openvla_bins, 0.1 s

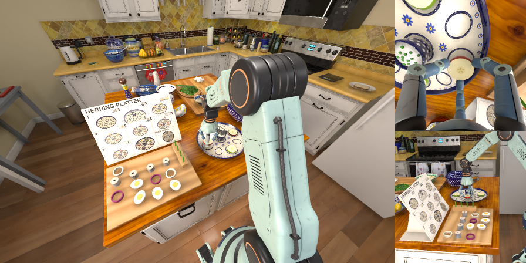R 63 50 759, 1 72 69, -94 24 -24, 49, tips 0 -32 146, 29 17 146, -29 16 146. Base. Camera 616, 0 -72 -70

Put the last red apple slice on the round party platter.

128 131 131 128 128 128 62 128 128 128 128 128 128 128 128 128 128 128 128
